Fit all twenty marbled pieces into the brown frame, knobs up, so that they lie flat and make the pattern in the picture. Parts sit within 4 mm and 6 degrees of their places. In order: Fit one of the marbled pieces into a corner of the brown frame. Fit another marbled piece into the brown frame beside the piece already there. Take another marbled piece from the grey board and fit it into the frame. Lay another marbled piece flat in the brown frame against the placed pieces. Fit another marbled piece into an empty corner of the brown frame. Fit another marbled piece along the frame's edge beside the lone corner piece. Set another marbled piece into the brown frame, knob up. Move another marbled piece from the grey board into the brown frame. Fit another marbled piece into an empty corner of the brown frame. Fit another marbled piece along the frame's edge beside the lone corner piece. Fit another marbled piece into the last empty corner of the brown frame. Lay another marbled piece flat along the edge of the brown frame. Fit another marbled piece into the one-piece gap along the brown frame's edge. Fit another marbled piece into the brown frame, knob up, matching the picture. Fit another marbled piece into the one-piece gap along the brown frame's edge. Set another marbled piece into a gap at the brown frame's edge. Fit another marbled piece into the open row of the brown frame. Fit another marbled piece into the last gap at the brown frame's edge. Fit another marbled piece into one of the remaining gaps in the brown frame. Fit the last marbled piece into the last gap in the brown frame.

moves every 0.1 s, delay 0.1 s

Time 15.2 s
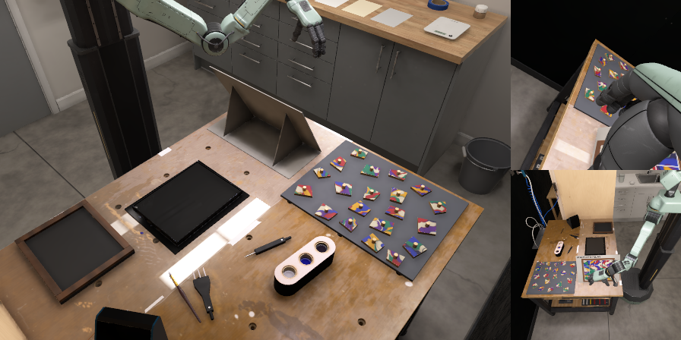C544 R549684605500600500565500424115t519487648i527625649m505626650r484626645e462683613

hold
Rm500498500
Ri497500500m500477498r500488501
Ri495500500m501448482r500451492
Ri493500499m502436455r502430465
Rm502453450r503440438
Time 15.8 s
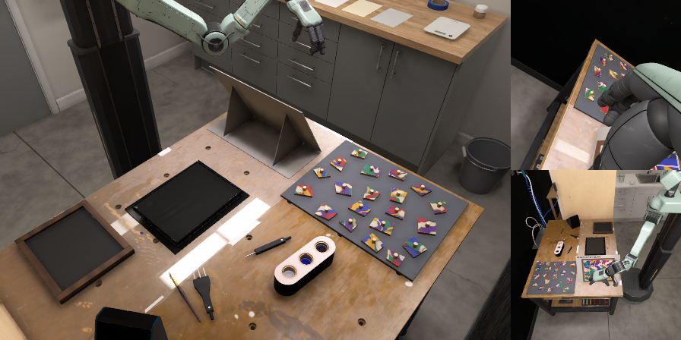C544 R549684605500600500565500424092t519487648i522623649m506573630r483576636e462683613

Rm502480464r504472445
hold
Rm500498492r500500491
Ri500501500m500500494
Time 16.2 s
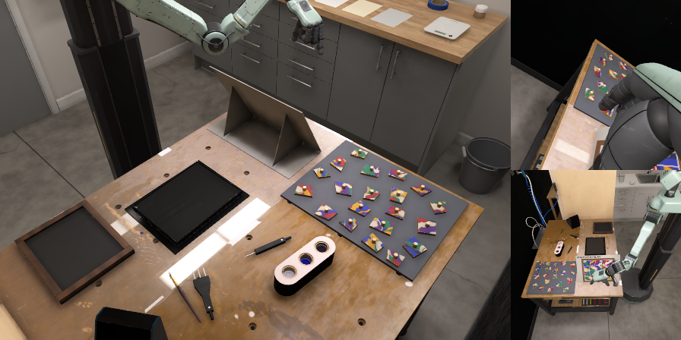C544 R549684605500600500565500424081t520487647i520621650m508553594r487548581e462683613

R499497508500497500500t500503501i500497500m500500496
R499494521500493500500t500507501i500494500
R498492538500487500500t500510501i500491500
R495492554500481500500t500511500i500490500
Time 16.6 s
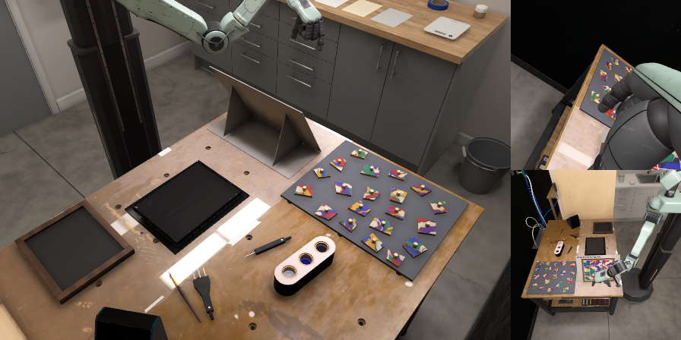C544 R548682614500600500573500432070t520494649i520614650m508553590r487548580e461682617

R492494562500479500500t500510500i500490500
R489495563500478500500t500510500i500489500
R486496562501478500500t500511500i500489500
R484496561501478500500t500511500i500489500
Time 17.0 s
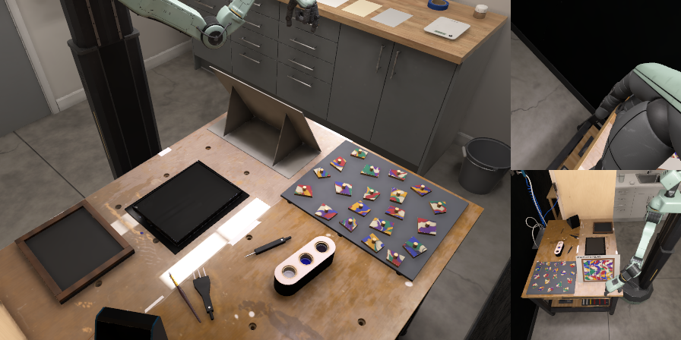C544 R544679642500600499592500460050t520507649i520600650m508553590r487548580e457683628

R482497561501478500500t500511500i500489500
R479497560501478500500t500510500i500489500
R476497559501478500500t500510500i500489500
R474497558501478500500t500510500i500495500
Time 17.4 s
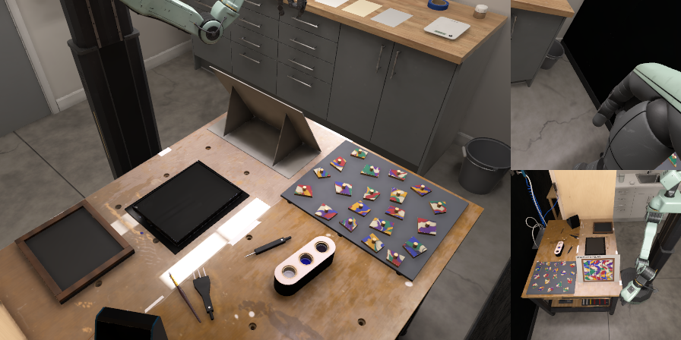C544 R534678670500600499600500493031t520520649i520587650m508553590r487548580e452683638

R471498557501478500500t500510500i500495500
R469498556501478501500t500499500r500500499
R466498554501478501500t500498500i500495500m500500498r500500498
R464497553501478500500t500501500i500498500m500500501r500500499
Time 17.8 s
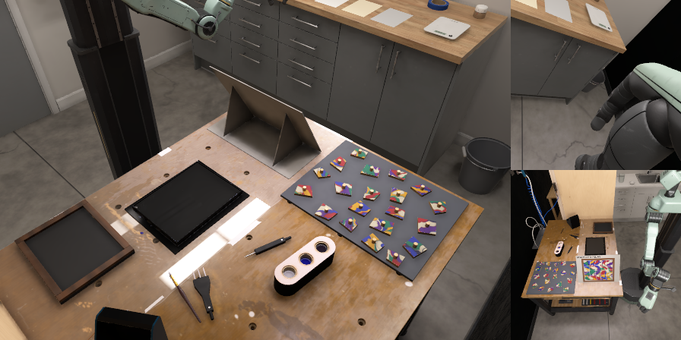C544 R521677695500600499596500527024t520524649i520582650m508552589r487548579e446683647

R462498551501478500500t500505500m500500501
R460498549501478501500t500506500m500500501r500500501
R458498547501479501500t500502499i500498499m500500499r499500500
R456498546501479500500t500502500i499500500m500500499r500500501
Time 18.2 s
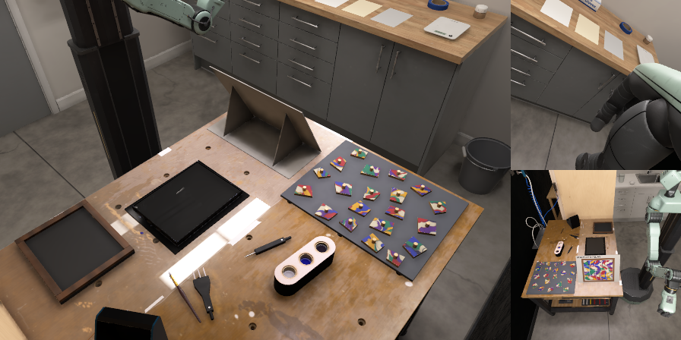C544 R503676717500600499582500558018t520530649i520581650m508552589r487548579e440682655

R461499539501481500500i500501500m500500501
R470499528501486501500m500500501
R482499515501491501500
R494500505
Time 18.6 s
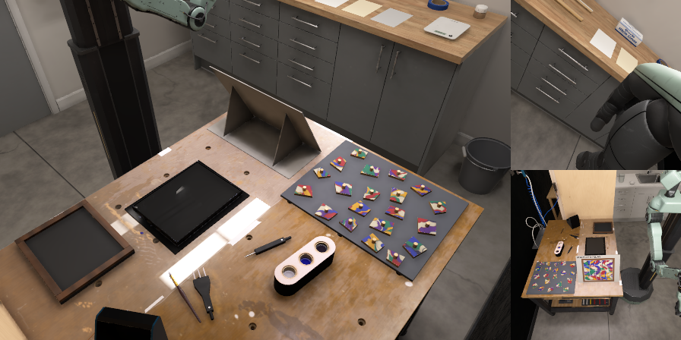C544 R489676731501600500567500575017t520531649i521581650m508552590r487548580e435681660

R500500500
hold
hold
B500500498
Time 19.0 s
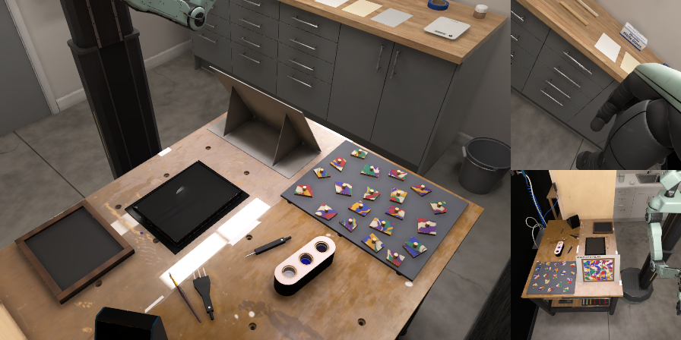C544 R489676731500600500566500575017t520531649i521581650m508552590r487548580e435681660

B499500492
B498500484
B497500477
R500500499 B496500469
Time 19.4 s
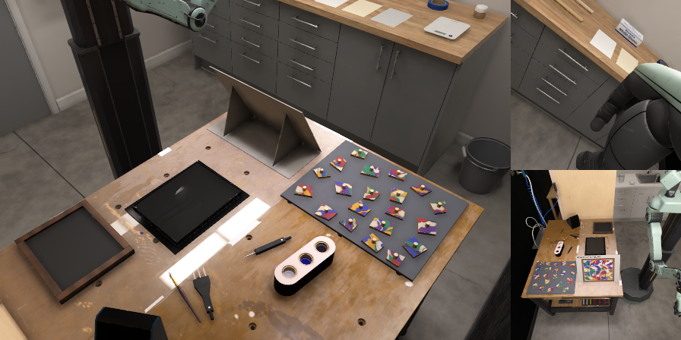C544 R493676726500600500569500572017t520531649i521581650m508552590r487548580e436681657

B496500462
R500500499 B495500456
B494500452
R501500499 B494500447
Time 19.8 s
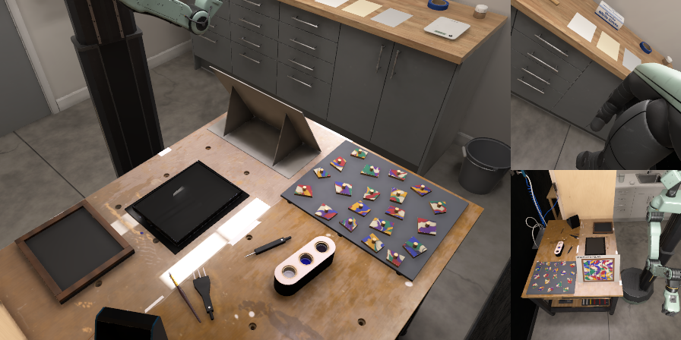C544 R506676710500600500578500562017t520531649i521581650m508552590r487548580e440682650

B493500442
B492500438
B492500436
B493501435
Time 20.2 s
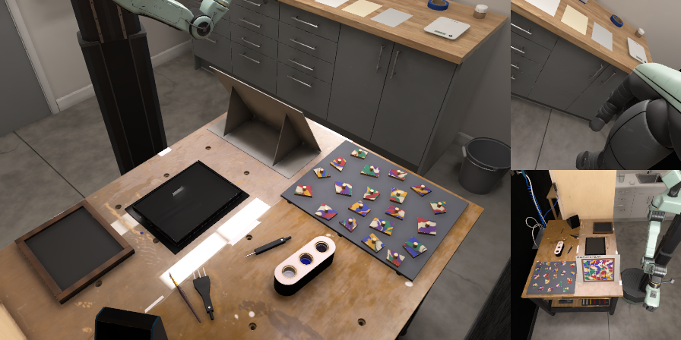C544 R520676685500600500589500546017t520531649i521581650m508552590r487548580e445682639

B493501434
B492501435
B492501437
B492500439
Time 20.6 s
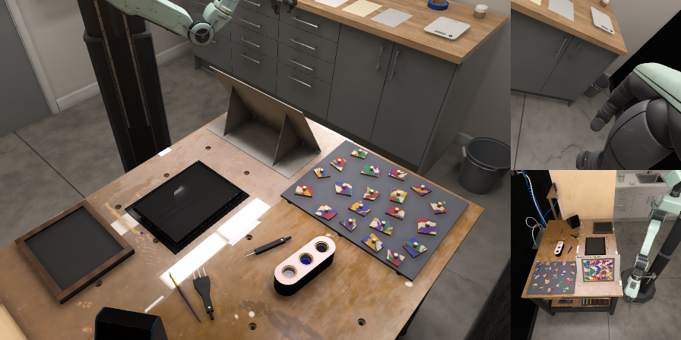C544 R530676656500600500596500527017t520531649i521581650m508552590r487548580e446682626

B493500441
B494500445
B494500450
B494500455
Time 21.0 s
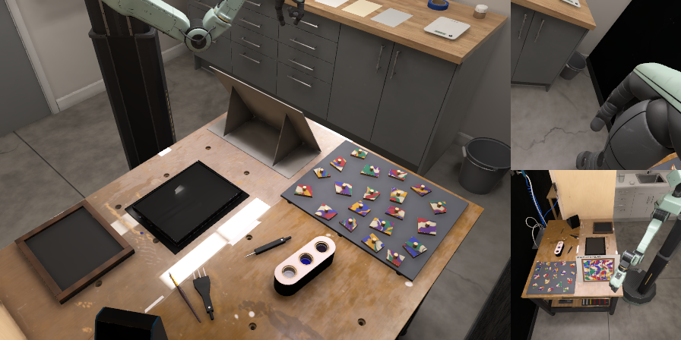C544 R533676630500600500599500510017t520531649i521581650m508552590r487548580e446682615

B495500461
B496500468
R499500501 B497500475
B498500483
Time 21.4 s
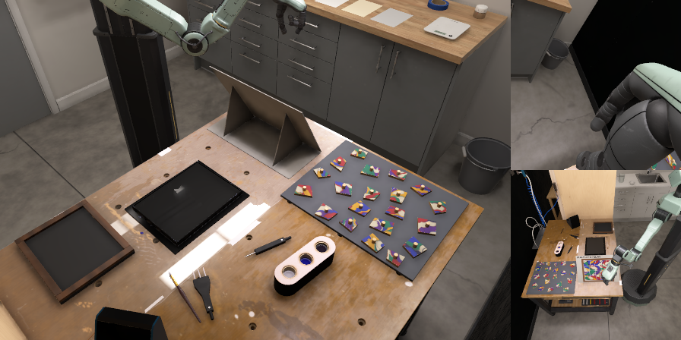C544 R533676615500600500600500500017t520531649i521581650m508552590r487548580e444682608

R500499501 B499500491
B499500496
R500500501 B498500497
B495500494
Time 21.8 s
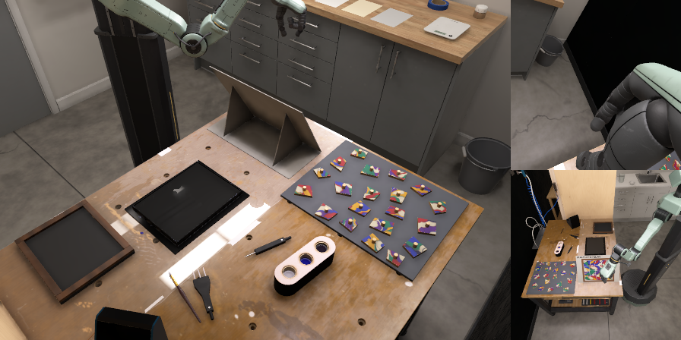C544 R533676612500600500600500498017t520531649i521581650m508552590r487548580e444682608

B491500490
B487500486
B484500483
B480501479
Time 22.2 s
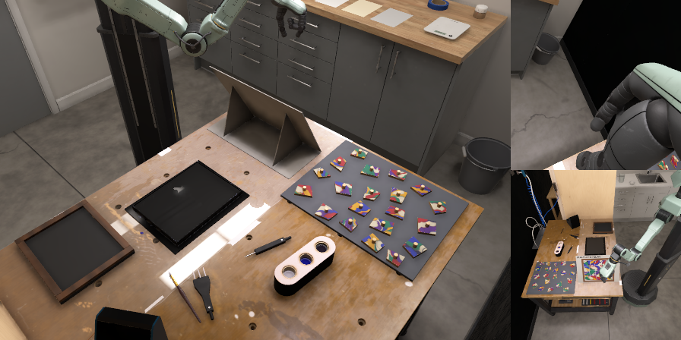C544 R533676611500600500600500494017t520531649i521581650m508552590r487548580e444682610

R500500500 B477501475
B474501472
R500500500 B472501469
B468501466
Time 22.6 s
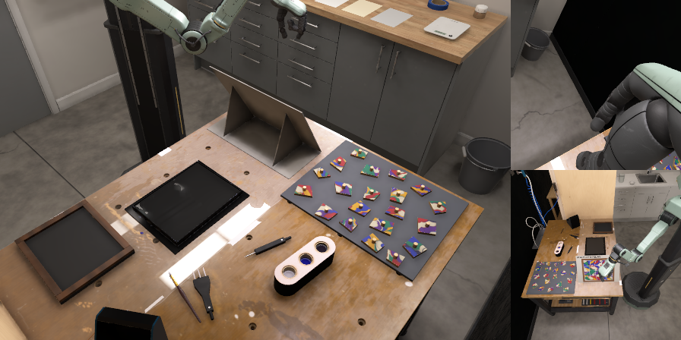C544 R534676607500600500599500485017t520531649i521581650m508552590r487548580e445682614

B465501463
B462502459
B460502455
B457502454
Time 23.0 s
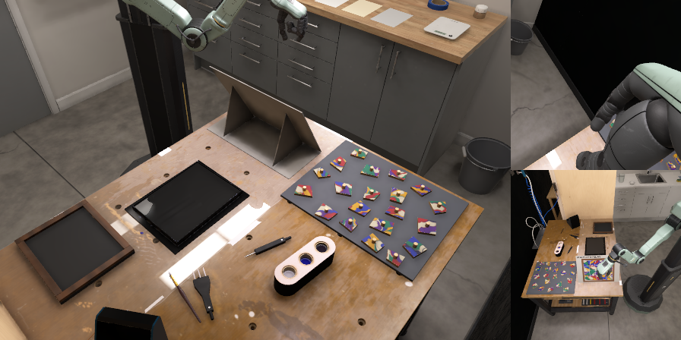C544 R533676602500600500596500472017t520531649i521581650m508552590r487548580e446682620

R500500500 B455502452
R500500500 B453502449
B450503446
B448503443
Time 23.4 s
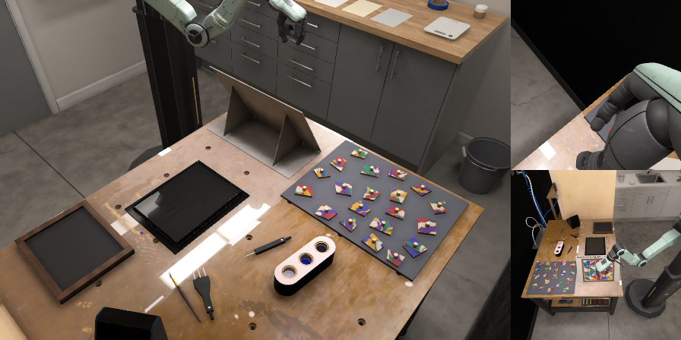C544 R532676596500600500590500457017t520531649i521581650m508552590r487548580e449682628

B446503443
B444503441
B443504438
R500500500 B442504436
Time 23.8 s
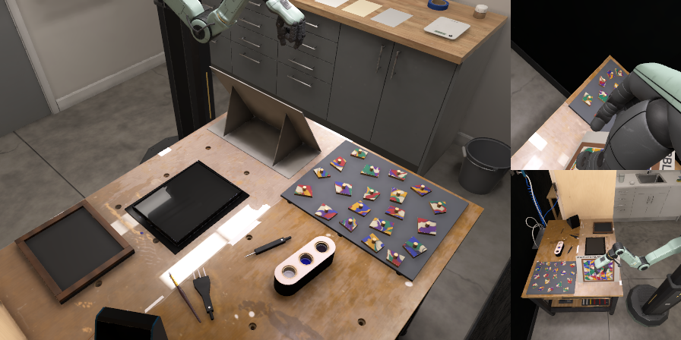C544 R530676589500600500581500441017t520531649i521581650m508552590r487548580e454682637

B440504437
B439504435
B438504433
B437504433
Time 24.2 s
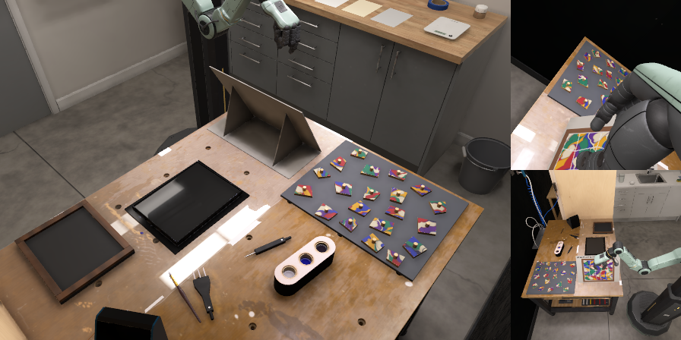C544 R525676583500600500567500425017t520531649i521581650m508552590r487548580e461682645

B437505432
B437505431
B436505433
B436505432
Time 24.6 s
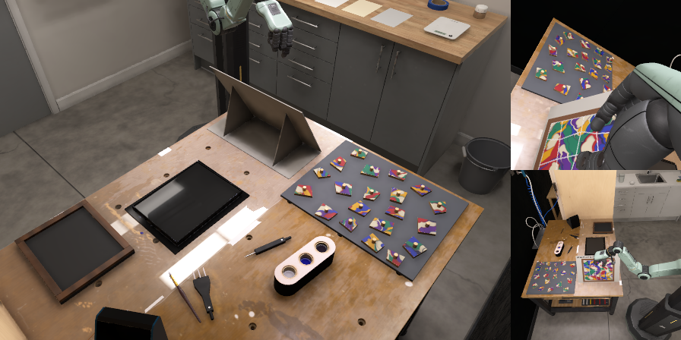C544 R519676577500600500549500413017t520531649i521581650m508552590r487548580e471682651

B436505432
B437505433
B437505434
B438504435
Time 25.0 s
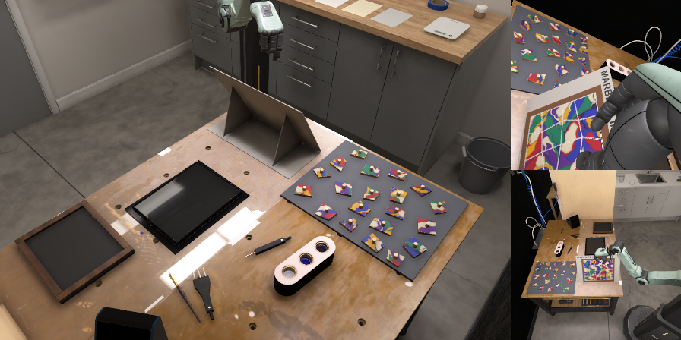C544 R512676572500600500528500404017t520531649i521581650m508552590r487548580e481682655

B439504436
B440504436
B441504438
B442504440
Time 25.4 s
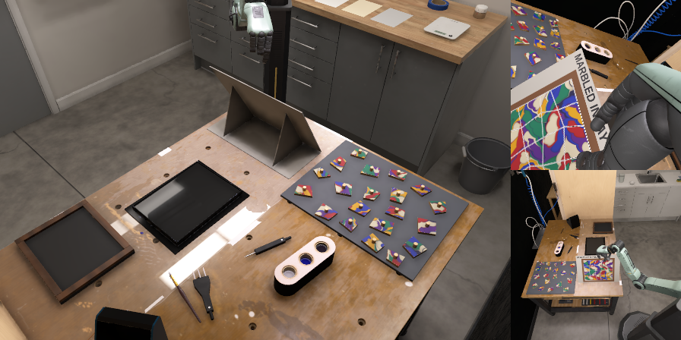C544 R505676570500600500508500400017t520531649i521581650m508552590r487548580e491682657

B444504442
B446503444
B448503447
B450503449
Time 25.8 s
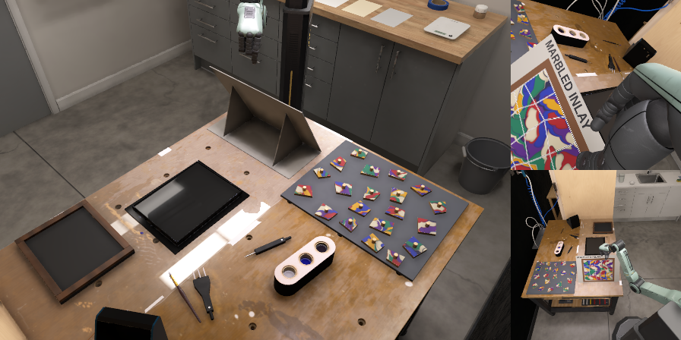C544 R498676568500600500489500401017t520531649i521581650m508552590r487548580e501682657

B452503451
B454502454
B456502457
B459502458
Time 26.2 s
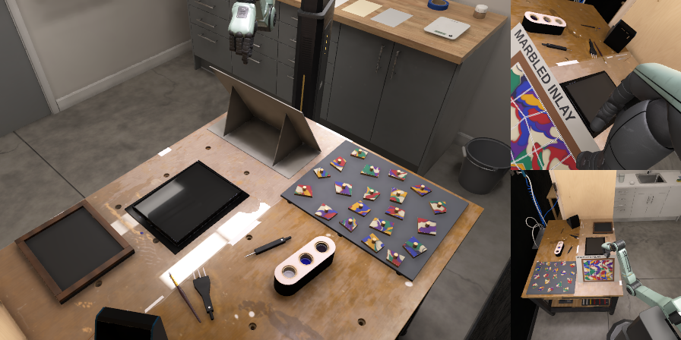C544 R492676568500600500473500404017t520531649i521581650m508552590r487548580e509682655

R500500500 B462502461
B464501466
B467501469
R501500499 B470501470
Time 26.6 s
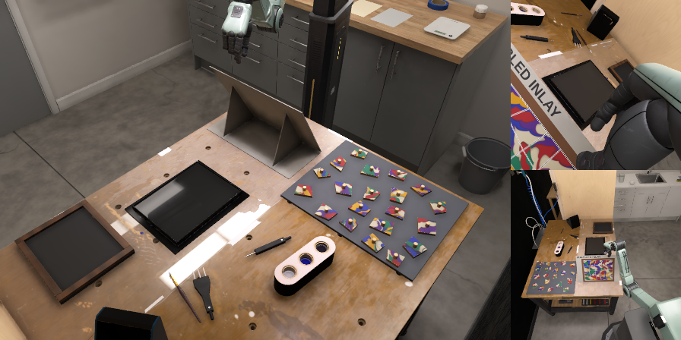C544 R487676569500600500461500408017t520531649i521581650m508552590r487548580e516682653

B473501474
B476500478
B480500481
B483500483
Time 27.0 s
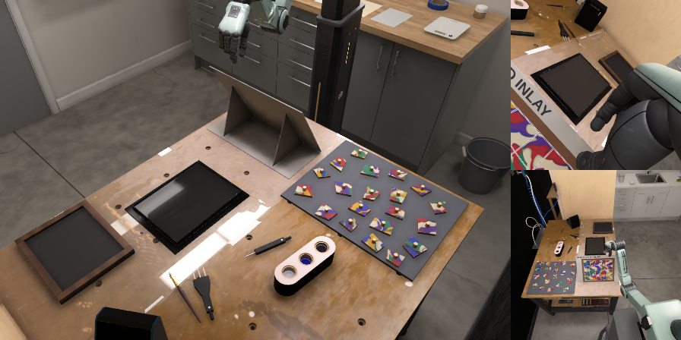C544 R485676569500600500454500411017t520531649i521581650m508552590r487548580e520682651

R500500500 B486500485
B489500488
B492500491
B496500494
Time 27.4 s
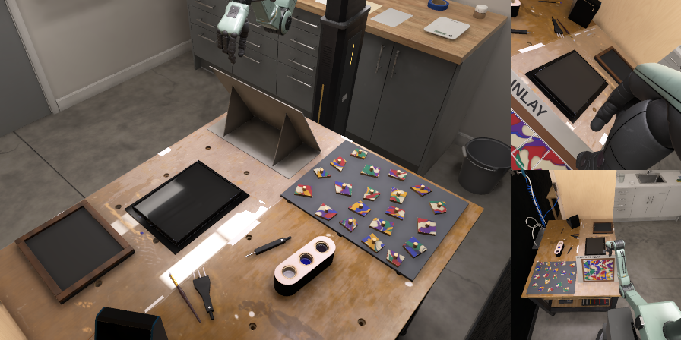C544 R484676569500600500451500413017t520531649i521581650m508552590r487548580e522682650

hold
hold
hold
hold
